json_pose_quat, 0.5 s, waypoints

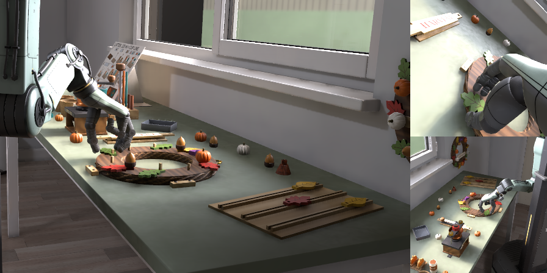R 74 377 41, 0 0 -100, 66 75 0, 45, tips 20 24 148, 30 87 150, 8 88 150, -14 51 67. Base. Camera 743 -936 380, -28 94 -20, 95 30 5
{"arm": {"position": [0.074, 0.377, 0.041], "rotation": [0.000, 0.354, 0.935, 0.000], "gripper": 0.045, "thumb": [0.020, 0.024, 0.148], "index": [0.030, 0.087, 0.150], "middle": [0.008, 0.088, 0.150], "ring": [-0.014, 0.051, 0.067]}, "base": [0.000, 0.000, 0.000]}

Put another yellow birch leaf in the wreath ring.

{"arm": {"position": [0.074, 0.378, 0.053], "gripper": 0.044, "thumb": [0.020, 0.024, 0.149], "index": [0.031, 0.088, 0.150], "middle": [0.008, 0.088, 0.149], "ring": [-0.013, 0.048, 0.078]}}
